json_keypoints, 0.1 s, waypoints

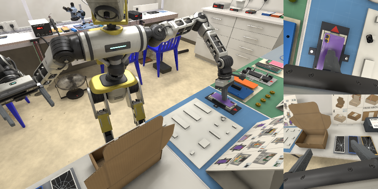R 286 -360 250, 78 36 -51, 45 -89 5, 110. L 339 531 38, 32 6 -94, 20 -98 0, 0. Base. Camera 766 -195 609, -71 33 -62, 42 91 0
{"right": {"points": [192.5, -402.9, 311.3, 256.8, -301.6, 246.3, 315.0, -417.6, 252.9]}, "left": {"points": [300.7, 523.8, 151.8, 341.4, 521.4, 38.5, 337.4, 541.0, 38.4]}, "base": [0.0, 0.0, 0.000]}

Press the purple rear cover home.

{"right": {"points": [194.3, -400.7, 312.2, 258.4, -299.5, 246.8, 316.6, -415.5, 253.6]}, "left": {"points": [301.8, 524.6, 141.4, 341.0, 521.4, 27.6, 337.1, 541.2, 27.5]}, "base": [0.1, 0.1, 0.000]}
